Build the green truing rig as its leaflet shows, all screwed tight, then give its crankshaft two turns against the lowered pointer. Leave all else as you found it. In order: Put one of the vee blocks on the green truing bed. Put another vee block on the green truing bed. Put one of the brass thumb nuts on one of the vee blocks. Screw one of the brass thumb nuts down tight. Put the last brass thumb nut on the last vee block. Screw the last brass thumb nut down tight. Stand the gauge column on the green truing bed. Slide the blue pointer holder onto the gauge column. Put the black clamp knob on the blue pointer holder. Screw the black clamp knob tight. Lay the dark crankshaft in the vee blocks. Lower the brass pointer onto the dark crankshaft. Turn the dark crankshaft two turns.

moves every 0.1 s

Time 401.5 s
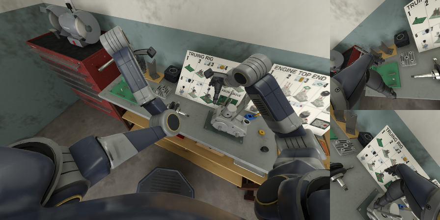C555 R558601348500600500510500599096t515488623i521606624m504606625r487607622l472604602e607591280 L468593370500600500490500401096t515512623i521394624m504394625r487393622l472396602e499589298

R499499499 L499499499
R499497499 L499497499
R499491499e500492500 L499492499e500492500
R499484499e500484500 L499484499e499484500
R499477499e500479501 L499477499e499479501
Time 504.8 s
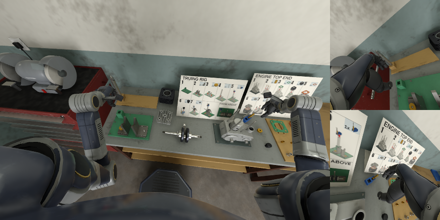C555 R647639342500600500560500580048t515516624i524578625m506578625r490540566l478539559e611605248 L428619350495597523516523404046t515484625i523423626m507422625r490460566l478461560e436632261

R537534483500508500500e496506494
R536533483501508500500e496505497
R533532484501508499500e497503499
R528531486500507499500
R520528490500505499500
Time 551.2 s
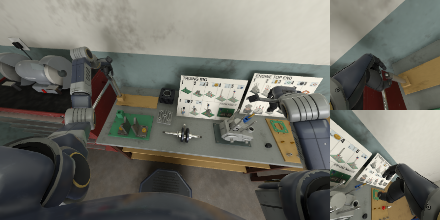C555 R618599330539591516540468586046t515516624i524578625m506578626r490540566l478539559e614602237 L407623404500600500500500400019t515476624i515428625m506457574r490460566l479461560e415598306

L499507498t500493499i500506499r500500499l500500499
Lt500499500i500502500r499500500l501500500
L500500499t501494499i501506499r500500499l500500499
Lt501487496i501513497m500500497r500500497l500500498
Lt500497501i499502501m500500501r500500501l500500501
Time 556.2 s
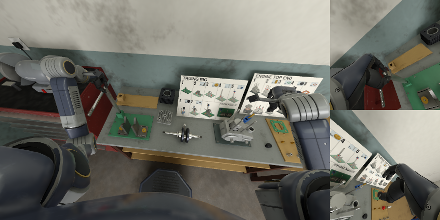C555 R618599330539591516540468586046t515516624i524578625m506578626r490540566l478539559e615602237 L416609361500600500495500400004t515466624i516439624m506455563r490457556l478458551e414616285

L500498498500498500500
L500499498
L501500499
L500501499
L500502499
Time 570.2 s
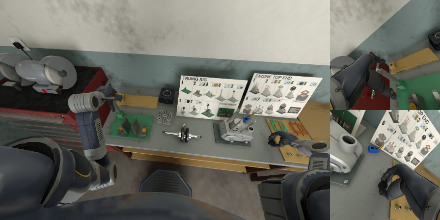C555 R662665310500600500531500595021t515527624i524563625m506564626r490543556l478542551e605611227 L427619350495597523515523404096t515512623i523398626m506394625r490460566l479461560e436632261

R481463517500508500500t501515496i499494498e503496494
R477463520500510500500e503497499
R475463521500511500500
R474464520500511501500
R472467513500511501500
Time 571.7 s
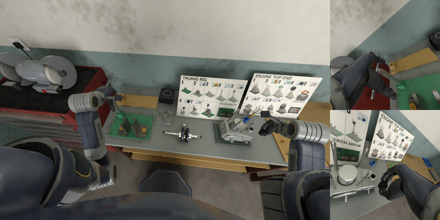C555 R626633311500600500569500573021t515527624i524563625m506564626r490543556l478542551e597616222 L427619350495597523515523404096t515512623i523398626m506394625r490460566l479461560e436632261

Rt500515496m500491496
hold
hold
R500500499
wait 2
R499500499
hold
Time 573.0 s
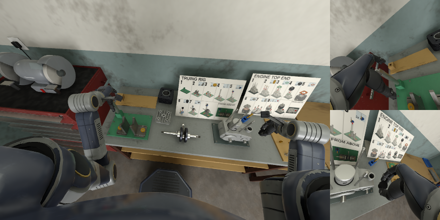C555 R626633311501600500569500573021t515527624i524563625m506564625r490543556l478542551e597617222 L428619350496597523515523404096t515512623i523398626m506394625r490460566l479461560e436632261

B500473500
B500467500
B500461500
B500456500
B500451500
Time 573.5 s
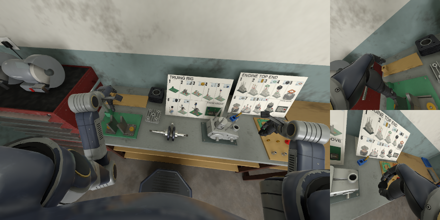C555 R626633311500600500569500573021t515527624i524563625m506564625r490543556l478542551e595617222 L427619350496597523515523404096t515512623i523398626m506394625r490460566l479461560e434632262

B501447500
B501443500
B500439500
B500437500
B500435500
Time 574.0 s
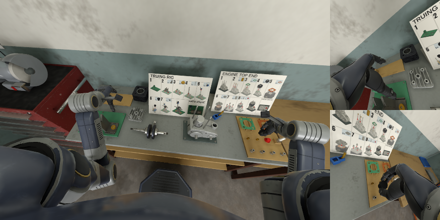C555 R626633311500600500569500573021t515527624i524563625m506564625r490543556l478542551e593617223 L427619350495597523515523404096t515512623i523398626m506394625r490460566l479461560e432632262

B500434500
B500434500
B500434500
B500435501
B501437501
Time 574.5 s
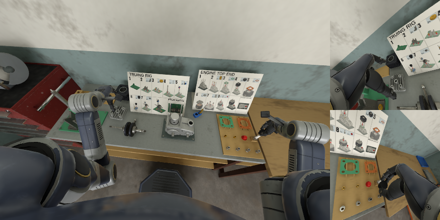C555 R626633311500600500569500573021t515527624i524563625m506564625r490543556l478542551e593617223 L427619350495597523515523404096t515512623i523398626m506394625r490460566l479461560e432632262

B501439500
B500442500
B500446500
B500450500
B500455500
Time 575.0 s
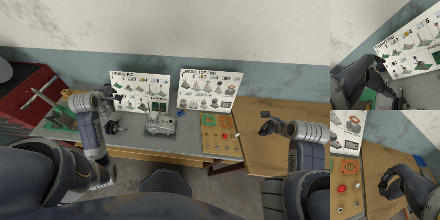C555 R626633311500600500569500573021t515527624i524563625m506564625r490543556l478542551e594617223 L427619350495597523515523404096t515512623i523398626m506394625r490460566l479461560e433632262

B500461500
B500467500
B500472500
B500479500
B500486500
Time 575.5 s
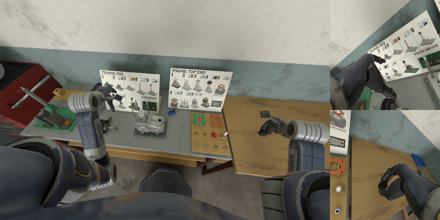C555 R625634311500600500569500573021t515527624i524563625m506564625r490543556l478542551e595617222 L427619350495597523515523404096t515512623i523398626m506394625r490460566l479461560e434632262

B500493500
hold
hold
hold
hold
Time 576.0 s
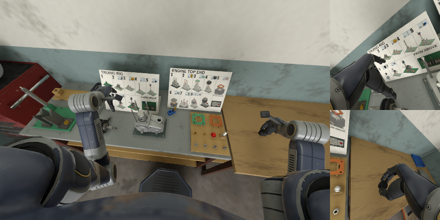C555 R626633311500600500569500573021t515527624i524563625m506564625r490543556l478542551e597617222 L427619350496597523515523404096t515512623i523398626m506394625r490460566l479461560e436632261

hold
hold
hold
hold
L502499504
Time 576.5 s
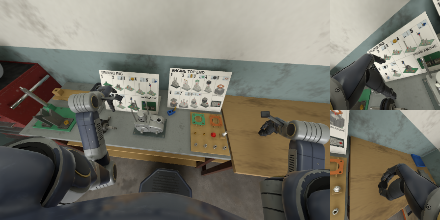C555 R626633311500600500569500573021t515527624i524563625m506564625r490543556l478542551e597617222 L427619351495597523515523404096t515512623i523398626m506394625r490460566l479461560e436632261

L507498510499499500500t500496501i501502500m500504500
L513497518499498500500t500488502i501510500m500512500
L518496526498497499500t500486501
L526496531497497499500t500487500m500511499
L532497532498497499500t500490500i500507499m500512500
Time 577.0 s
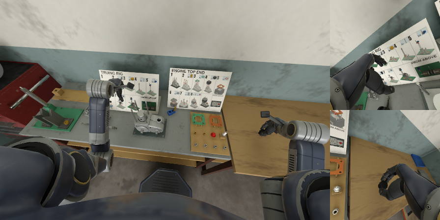C555 R626633311500600500569500573021t515527624i524563625m506564625r490543556l478542551e597617222 L438617364496598518519519404073t515496624i524409626m506408625r490460566l479461560e431628274

L537500527498496499500t500498500i500504500m500507500
L542502521498496499500t500490500i500505500m500504500r500500499l500500499
L546504515498496499500t500497500m500503500r500500499l500500499
L548506512497496499500t500496500i500504500m500504500r499500500l500500501
Ri498493498 L548507511497497499500t500496500r499500500l500500501e515487526
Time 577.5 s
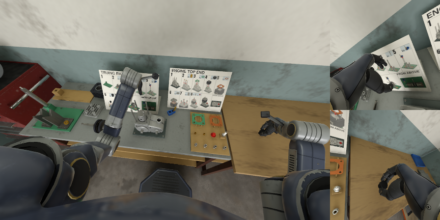C555 R626633311500600500569500573021t515527624i524563625m506564625r490543556l478542551e596617222 L463620374496599513527513405058t515489625i524416626m506417625r490460566l479461560e435622291

L548507511498497499500t501482498i499508500m500508499r500500498l500500498e517486525
L547508511498496499500t500497500i500502500m500502500r501500500l500500499
L546510509497496499500t500505500m500499500l501500500
L542515504497496499500i500497500
L538522499498497498500l500500501
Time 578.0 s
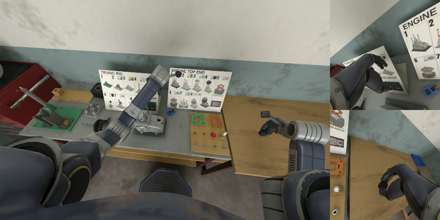C555 R626633311500600500569500573021t515527624i523563625m506564625r490543556l478542551e596617222 L488627379497600507534508406055t515488624i524418626m506418625r490460566l479461559e447614302

L533530494498497498500
L528536489498496498500
L525540486498496498500
L524541486497497499500
L521539487498497499500
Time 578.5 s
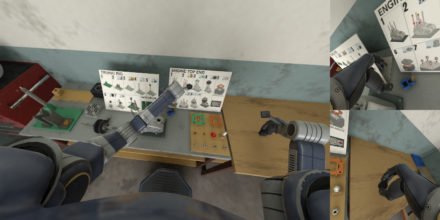C555 R626633311500600500569500573021t515527624i523563625m506564625r490543556l478542551e596617222 L504648373499600502541502409056t515489624i523418626m506418625r490460566l478461560e456617298

L518536489498497499500e508502496
L512530492e505501498
L506523496500499499500e504501497
L502515497
L499508498
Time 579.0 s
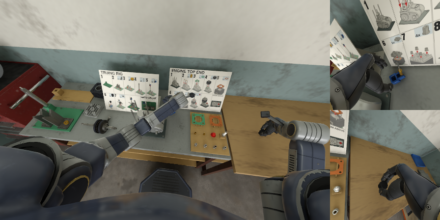C555 R626633311500600500569500573021t515527624i523563625m506564625r490543556l478542551e596617222 L509662370500600500543501410056t515489624i523418626m506418625r490460566l478461560e459618296

L499503499
hold
hold
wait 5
L499501499
L499505499
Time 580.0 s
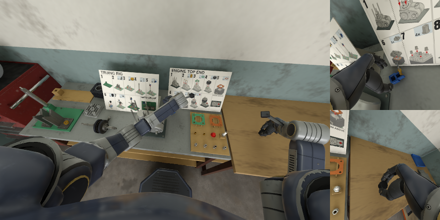C555 R626633311500600500569500573021t515527624i523563625m506564625r490543556l478542551e596617222 L509662370500600501543500410056t515489624i523418626m506418625r490460566l478461560e459618296

L498512499
L498518499t500495500i500504500m500504500
L499522499m500505500
L499523499i500504500
L499520499t500494500i500503500
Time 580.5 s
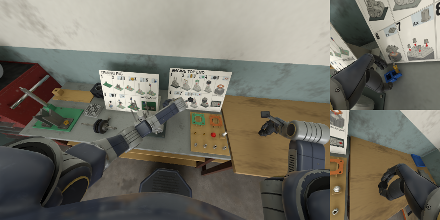C555 R626633311500600500569500573021t515527624i523563625m506564625r490543556l478542551e596617222 L509673370500600500543500410048t515484624i523421626m506422625r490460566l478461560e459619295

L499516499t500499500i500501500
L499510499
L499506499
hold
hold
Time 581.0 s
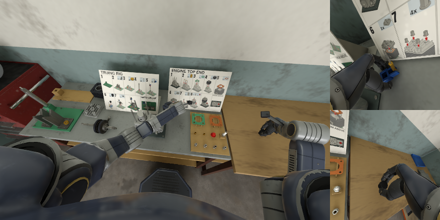C555 R626633311500600500569500573021t515527624i523563625m506564625r490543556l478542551e596617222 L509678370500600500543500410046t515483624i523422626m506423625r490460566l478461560e460619294

Lt500496500i500505500m500504500
Li500506500
Lt500495500i500506500m500505500
Lt500496500i500506500m500505500
Lt500496500i500506500
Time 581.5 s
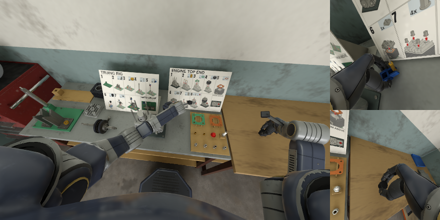C555 R626633311500600500569500573021t515527624i523563625m506564625r490543556l478542551e596617222 L509678370500600500543500410035t515478625i523430626m506428625r490460566l478461560e460619294

Lt500496500i500506500m500504500
Lt500500499i500502499m500505500
Lt500501500i500501499
Lt500488498i499508498m500503499r500500499l500500499
Lt501476494i499512497m500506497r500500497l501500497
Lt502468490i498516496m500511495
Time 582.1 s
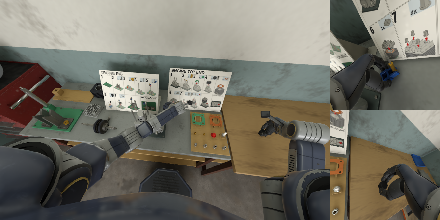C555 R626633311500600500569500573021t515527624i523563625m506564625r490543556l478542551e596617222 L509678370500600500543500410030t515477625i524433625m506432625r491460565l479461558e460619294

Lt503470490r500500497l501499497
Li498517495m499512495r500500497l501499497
hold
Rt499516495i499494498 Lr499500497l500500498
R499498499
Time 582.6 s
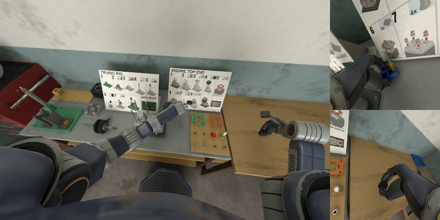C555 R626633311500600500569500573021t515527624i523563625m506564625r490543556l478542551e596617222 L509678370500600501543501410028t515476624i524433626m506432625r490460560l479460554e460619294

R498495501500499500500 L499495500t504471490r500499497l500500498
R497490505500498500500 L499490500
R495482509500496500500 L499480499500501500500
R493474513500494500500 L498472499500503500500r499499498l500499499
R492466516500492500500t502515496m500491496 L495465498500506500500
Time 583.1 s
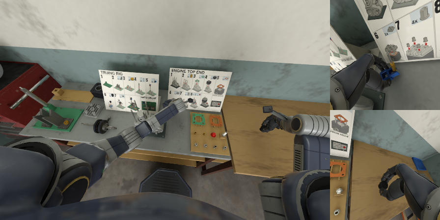C555 R624626315500600500564500577021t513527624i523563625m506564625r490543556l478542551e603612226 L508671370500600500541500409028t515476624i524433626m506432625r490459557l479460552e459620294

R491461519500491500500e530474522 L493460496500510500500
R490459521501491500500e529471525 L491458495500514500500r500498499l500499499
R490460521501491500500e525471526 L490459495500516500500e482502500
R491464518500492500500 L490458495500517500500e483499502
R493470514500494500500 L490458494499518499500
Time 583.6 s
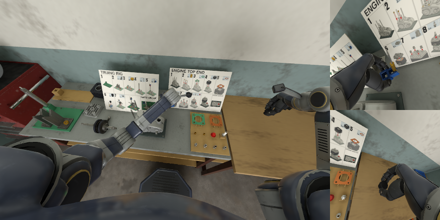C555 R620605326500600500551500586021t514527624i523563625m506564625r490543556l478542551e617597239 L504649368500600501516501401028t515476624i524433626m506432625r490457556l478458551e450621293

R495479509501496500500 L489458494499518500500
R497487505501497500500 L489458495500517500500
R498493502 L490458495500517500500
L490458494500518500500
R499500499500500500500 L489458494500518499500
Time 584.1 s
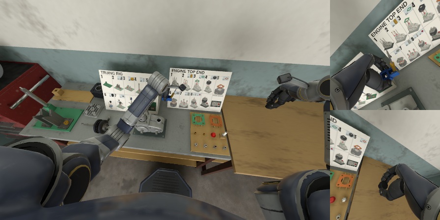C555 R618599330500600500546500589021t514527624i523563625m506564625r490543556l478542551e619593243 L499626365500600500482500402028t515476624i524433626m506432625r490457556l478458551e444618297

L489458495500517499500
L489457495500517500500e490482520
L490458495500517500500e490479521
L491462495499516500500t505471490
L492468495499514500500
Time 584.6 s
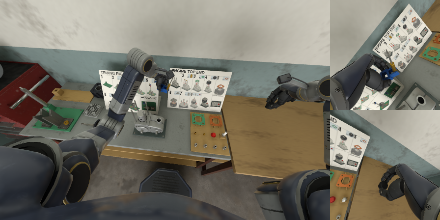C555 R619599330500600500546500589021t514527624i523563625m506564625r490543556l478542551e619593243 L494604363500600500451500413028t515476624i524433626m506432625r490457556l478458551e440609306

L493476496500509499500
L495485498500505499500
L497493499500503500500
L498497499
hold
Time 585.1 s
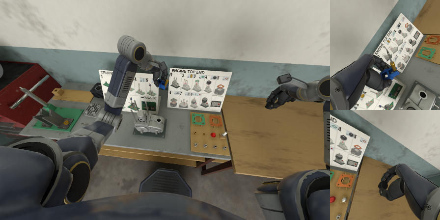C555 R619599330500600500546500589021t514527624i523563625m506564625r490543556l478542551e619593243 L492597362500600500442500418028t516476624i524433626m506433625r490457556l478458551e439605310

hold
hold
Le491495503
Le481490505
R498498499 Le478487505
L499499499e479486504
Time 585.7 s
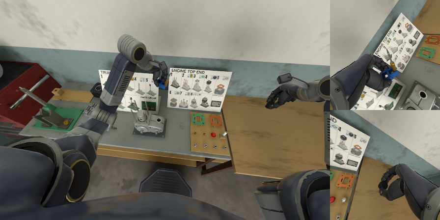C555 R618599330500600500546500589021t514527624i523563625m506564625r490543556l478542551e619593243 L492597362500600501442500418028t516476624i524433626m506433625r490457556l478458551e432601311

Le485489503
hold
hold
hold
B500501500
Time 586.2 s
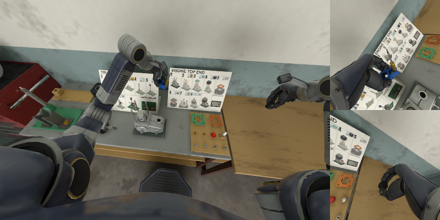C555 R618599330500600500546500589021t514527624i523563625m506564625r490543556l478542551e619593243 L492597362500600500442500418028t516476624i524433626m506433625r490457556l478458551e428599312

Rt502516496 B500505500
B500511500
B500517500
B500523500
B500528500
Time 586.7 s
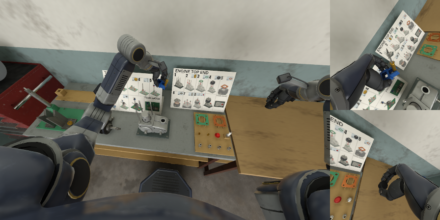C555 R618599330500600500546500589021t515527624i523563625m506564625r490543556l478542551e620593244 L492597362500600500442500418028t516476624i524433626m506433625r490457556l478458551e429599311

B500533500
B500538500
B500543500
B500548500
B500552500
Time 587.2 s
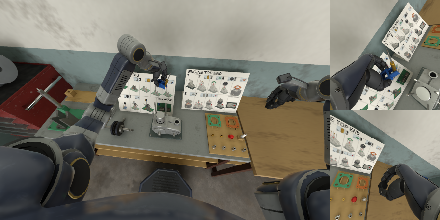C555 R618599330500600500546500589021t515527624i523563625m506564625r490543556l478542551e621593243 L492597362500600500442500418028t516476624i524433626m506433625r490457556l478458551e430599311

B500556500
B500559500
Lt503471490 B500562500
B500565500
B500568500
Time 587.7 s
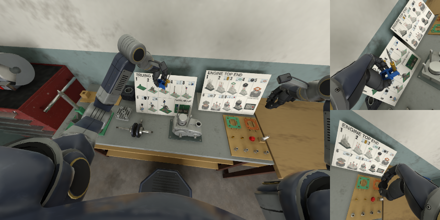C555 R618599330500600500546500589021t515527624i523563625m506564625r490543556l478542551e623593243 L492597362500600500442500418028t516476624i524433626m506433625r490457556l478458551e432599311

B500570500
B500571500
B500571500
B500572500
B500572500
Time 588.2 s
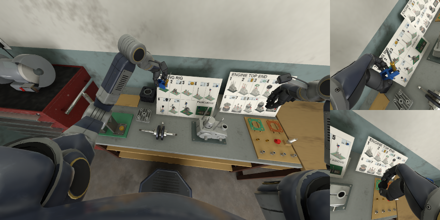C555 R618599330500600500546500589021t515527624i523563625m506564625r490543556l478542551e623593243 L492597362500600500442500418028t516476624i524433626m506433625r490457556l478458551e432599311

B500572500
B500571500
B500570500
B500568500
B500566500
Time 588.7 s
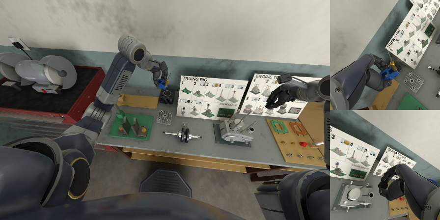C555 R619599330500600500546500589021t515527624i523563625m506564625r490543556l478542551e623593243 L493597362500600500442500418028t516476624i524433626m506433625r490457556l478458551e432599311

B500563500
B500560500
B500556500
B500553499
B500549499
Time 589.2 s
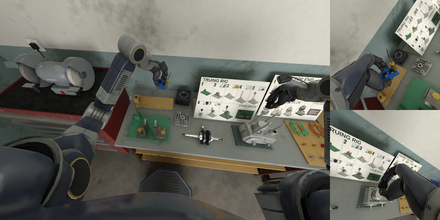C555 R619599330500600500546500589021t515527624i523563625m506564625r490543556l478542551e622593243 L493597362500600500442500418028t516476624i524433626m506433625r490457556l478458551e431599311

B500544500
B500539501
B500535500
B500529500
B500524500
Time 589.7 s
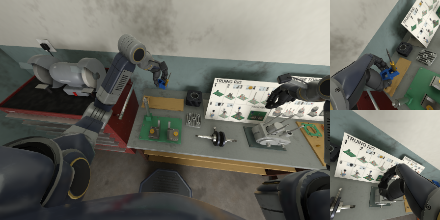C555 R619599330500600500546500589021t515527624i523563625m506564625r490543556l478542551e621593243 L493597362500600500442500418028t516476624i524433626m506433625r490457556l478458551e431599311

B500518500
B500513500
B500507500
hold
hold
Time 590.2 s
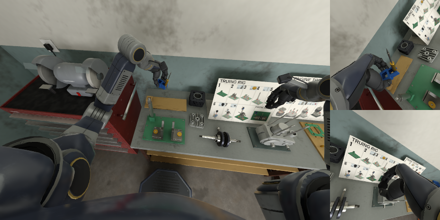C555 R619599330500600500546500589021t515527624i523563625m506564625r490543556l478542551e620593243 L493597362500600500442500418028t516476624i524433626m506433625r490457556l478458551e429599312

L500499498500502500500
Rt500516496i499495499 L497500497500504500500
L493501497500508500500
L491502496500512499500
L490503495500515499500
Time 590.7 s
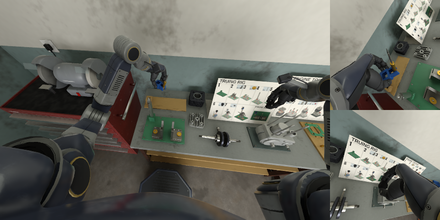C555 R618599330500600500546500589021t515527624i523563625m506564625r490543556l478542551e619593243 L490598361501600500431501428028t516476624i524433626m506433625r490457556l478458551e427600310

L490503494500516500500
L490503494500517500500
L490504494500517500500
L490504494500517500500
L489504495500517500500
